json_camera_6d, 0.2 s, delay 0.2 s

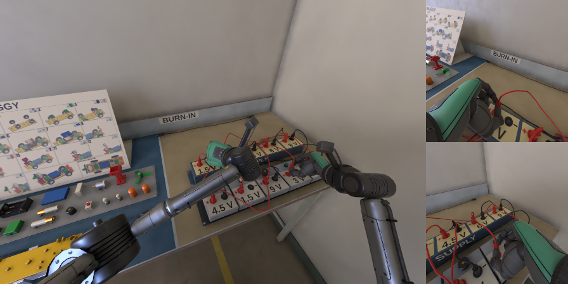R 268 89 528, -50 36 79, 57 -55 61, 1, tips 17 34 107, 18 56 109, 7 45 62, -10 44 56, -22 43 50. L 42 33 566, 29 14 95, 91 28 -32, 2, tips 17 -34 107, 18 -57 109, 6 -46 62, -10 -44 55, -23 -42 51. Base. Head 0 31. Camera 472, 0 -76 -65
{"right": {"position": [0.268, 0.089, 0.528], "rotation": [-0.651, -0.756, -0.066, 0.574, -0.547, 0.609], "gripper": 0.001, "thumb": [0.017, 0.034, 0.107], "index": [0.018, 0.056, 0.109], "middle": [0.007, 0.045, 0.062], "ring": [-0.010, 0.044, 0.056], "little": [-0.022, 0.043, 0.050]}, "left": {"position": [0.042, 0.033, 0.566], "rotation": [0.313, -0.948, 0.050, 0.906, 0.282, -0.316], "gripper": 0.002, "thumb": [0.017, -0.034, 0.107], "index": [0.018, -0.057, 0.109], "middle": [0.006, -0.046, 0.062], "ring": [-0.010, -0.044, 0.055], "little": [-0.023, -0.042, 0.051]}, "base": [0.000, 0.000, 0.000], "head": [0.001, 0.540]}

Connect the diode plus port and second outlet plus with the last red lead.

{"right": {"position": [0.269, 0.097, 0.535], "rotation": [-0.659, -0.747, -0.082, 0.568, -0.566, 0.598], "gripper": 0.000, "thumb": [0.019, 0.049, 0.099], "index": [0.021, 0.043, 0.100], "middle": [0.007, 0.046, 0.061], "ring": [-0.010, 0.043, 0.056], "little": [-0.022, 0.042, 0.050]}, "left": {"position": [0.041, 0.042, 0.573], "rotation": [0.313, -0.949, 0.032, 0.906, 0.288, -0.310], "gripper": 0.000, "thumb": [0.019, -0.048, 0.099], "index": [0.021, -0.043, 0.100], "middle": [0.006, -0.046, 0.062], "ring": [-0.010, -0.043, 0.055], "little": [-0.022, -0.042, 0.051]}, "base": [0.000, 0.000, 0.000], "head": [0.001, 0.540]}
